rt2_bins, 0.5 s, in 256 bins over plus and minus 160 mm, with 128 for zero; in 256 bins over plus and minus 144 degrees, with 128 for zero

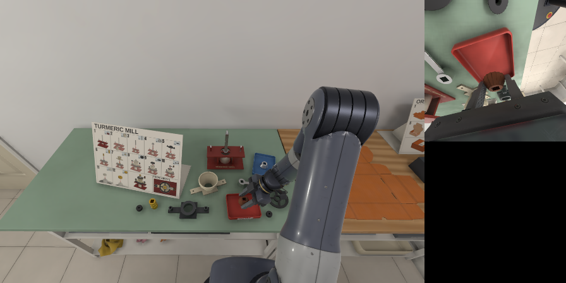R 392 71 66, -8 52 -85, -99 -16 0, 44. Base. Camera 22 162 781, 70 7 -71, 11 -99 0

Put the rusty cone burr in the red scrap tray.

0 128 128 124 128 128 128 184 128 128 128
